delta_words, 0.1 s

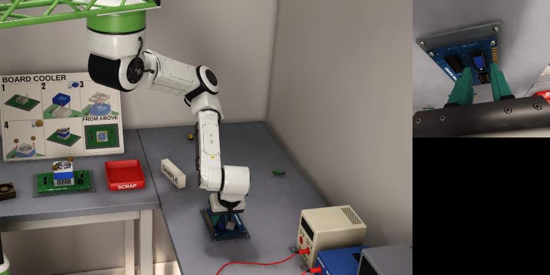R 93 1008 1466, -11 88 46, -97 0 -24, 32. Base. Camera 1047, 2 45 89, 100 -5 0

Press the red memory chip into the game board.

R down 1 tipaway 0 B500500500
